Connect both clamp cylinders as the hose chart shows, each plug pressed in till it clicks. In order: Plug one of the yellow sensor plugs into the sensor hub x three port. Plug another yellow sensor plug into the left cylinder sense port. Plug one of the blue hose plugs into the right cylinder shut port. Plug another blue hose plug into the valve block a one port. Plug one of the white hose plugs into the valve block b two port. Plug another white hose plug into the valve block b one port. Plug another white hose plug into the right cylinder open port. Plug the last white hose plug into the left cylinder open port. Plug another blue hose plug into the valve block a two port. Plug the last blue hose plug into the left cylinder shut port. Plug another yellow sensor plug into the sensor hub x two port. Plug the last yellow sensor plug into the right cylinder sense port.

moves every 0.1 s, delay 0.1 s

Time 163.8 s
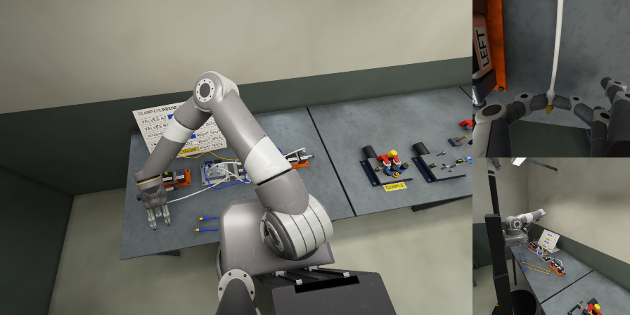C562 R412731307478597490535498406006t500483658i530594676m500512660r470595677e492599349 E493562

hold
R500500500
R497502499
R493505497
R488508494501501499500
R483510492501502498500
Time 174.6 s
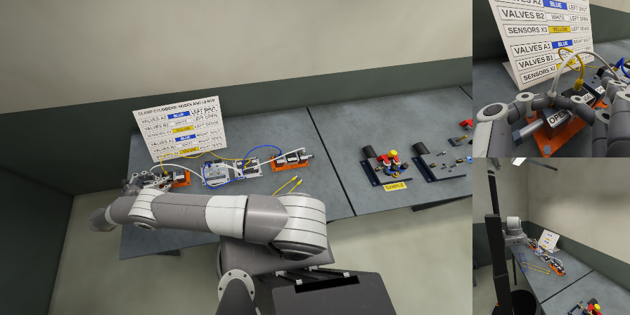C562 R401726344542533584590495457007t500484659i530594676m500514660r470595676e446639281 E493562

Rt500497500m500502500
R499502501t500495500m500503500
R499499500t500491500i500510495m500508500r500510495
R497494493t500492499i500517491m500510500r500519489
R494487484i500517491m500506500r500520488
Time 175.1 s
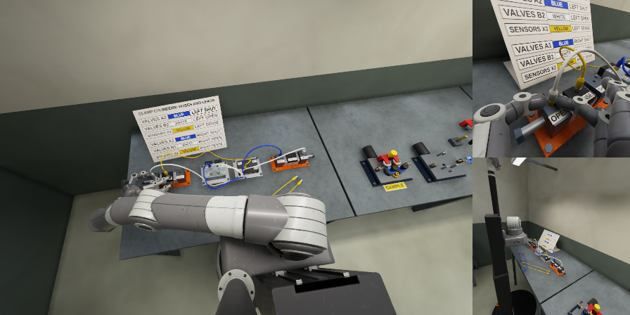C562 R400727344542533585590495457017t500479659i530596675m500519660r470597675e446639281 E493562

R494471478i500516489m500502500r500518488
R499456476t500499500i500514490m500499500r500511492
R505450478498501501500i500511491r500508494e494438500
R511451482496502501500e500437509
R517452484493504503500e506434516
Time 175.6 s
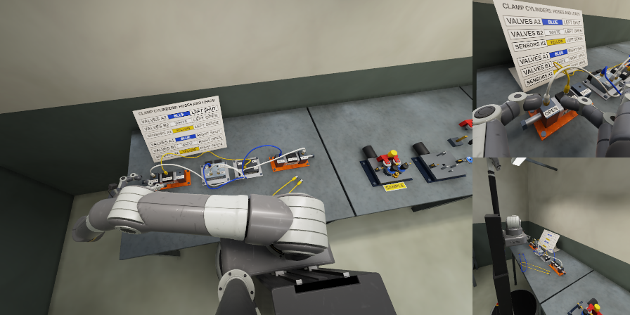C562 R399709333541534584591496458028t500473658i530623659m500525660r470622659e443619278 E493562

R522454482490505505500i500503497r500501499e513431521
R528457479487506506500i500503497e521431527
R534462476485507508500e528435532
R539470473483508509500e535441536
R543478470482508510500i500503497e539449538
